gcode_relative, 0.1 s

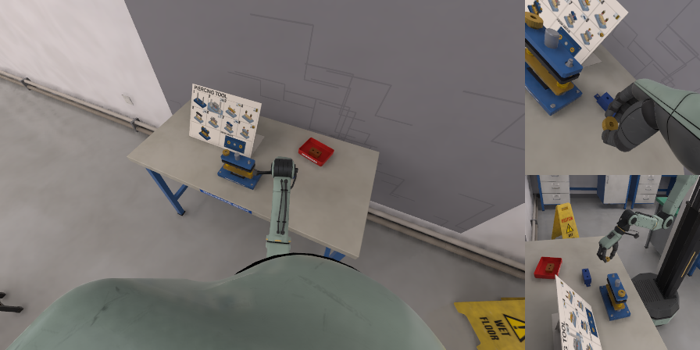R 611 242 926, 0 0 -100, 95 32 0, 24, tips 19 34 148, 31 77 150, 8 78 150, -13 50 68. Base. Camera 94 36 1713, 51 29 -81, 49 -87 0

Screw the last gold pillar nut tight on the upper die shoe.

G91 G1 X0.3 Y14.7 Z9.4 A0.1 B0.0 C4.0 S9.4
